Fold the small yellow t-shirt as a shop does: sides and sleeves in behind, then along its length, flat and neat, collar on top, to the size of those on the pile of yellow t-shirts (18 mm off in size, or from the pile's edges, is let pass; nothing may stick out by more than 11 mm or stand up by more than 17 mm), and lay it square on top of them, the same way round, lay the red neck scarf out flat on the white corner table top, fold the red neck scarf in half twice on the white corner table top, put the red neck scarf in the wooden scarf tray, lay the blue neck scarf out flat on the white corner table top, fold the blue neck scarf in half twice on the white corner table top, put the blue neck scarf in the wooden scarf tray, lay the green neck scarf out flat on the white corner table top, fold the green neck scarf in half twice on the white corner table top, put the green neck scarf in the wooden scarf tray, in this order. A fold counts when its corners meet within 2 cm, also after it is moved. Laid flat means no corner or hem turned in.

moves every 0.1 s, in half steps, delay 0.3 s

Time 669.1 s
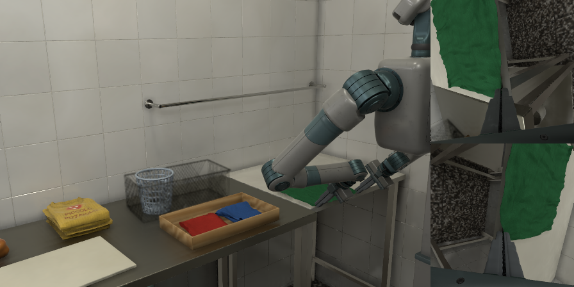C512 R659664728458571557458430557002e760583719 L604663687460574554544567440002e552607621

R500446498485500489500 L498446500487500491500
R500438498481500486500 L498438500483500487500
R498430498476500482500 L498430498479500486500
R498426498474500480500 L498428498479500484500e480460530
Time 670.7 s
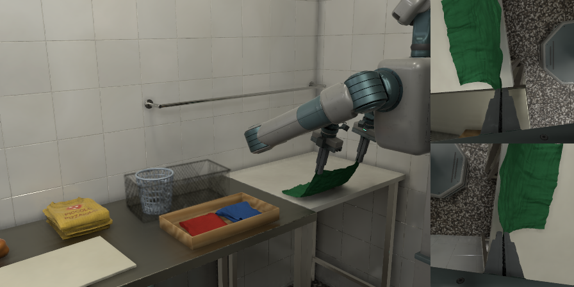C512 R659627728487598518442478579002e750554738 L604627687487598518557522421002e538577639

L502486496e490474505
Le494486502
hold
L500498496
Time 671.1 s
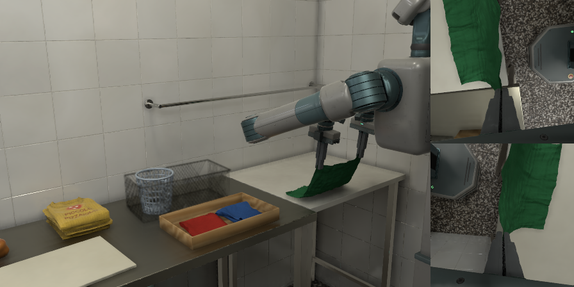C512 R660622728492599510441488580002e747550740 L604622687492599510559512420002e535568642

hold
hold
R498502500498500498500 L498504498498500498500e498492500
R496508502494500497500 L496510500494500497500e492486499
R492516505489500493500 L492516505489500493500e492482499
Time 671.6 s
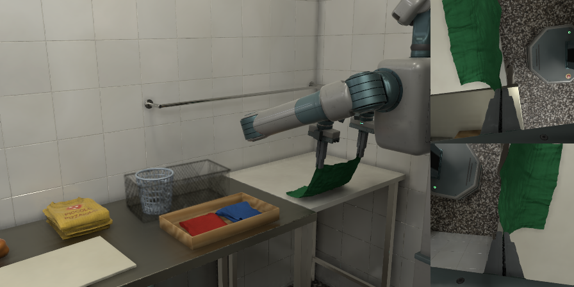C512 R660622728494599509441489580002e747550740 L604621686494599509559511420002e534566642

R491524509487500491500 L491524509487500489500e490486495
R487530513483500487500 L489530513483500485500e493498493
R485536517481500484500 L487536517481500484500e497508492
R482540520479500484500 L484542521479500484500e504514496
